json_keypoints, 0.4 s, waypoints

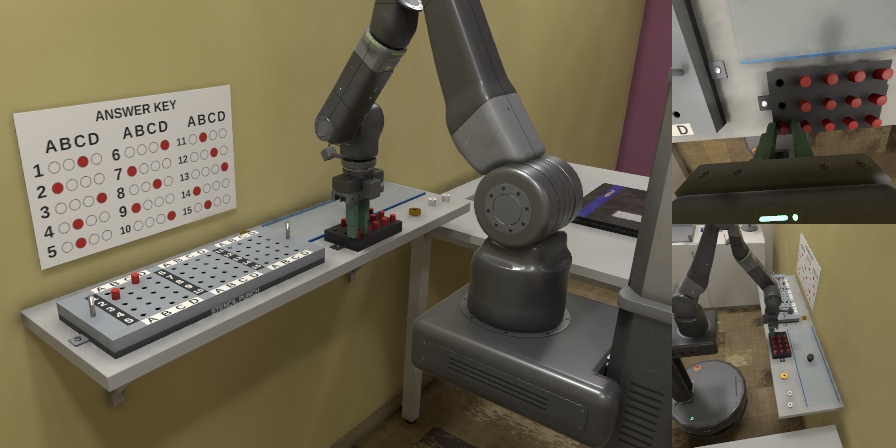R 449 -93 41, 0 0 -100, -1 -100 0, 21. Base. Camera -270 814 498, 61 -71 -36, -76 -65 1
{"arm": {"points": [449.0, -92.4, 161.3, 448.8, -71.9, 41.2, 448.5, -113.3, 41.3]}, "base": [0.0, 0.0, 0.000]}

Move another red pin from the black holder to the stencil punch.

{"arm": {"points": [449.1, -91.7, 160.7, 449.0, -76.3, 40.6, 448.8, -107.7, 40.7]}}
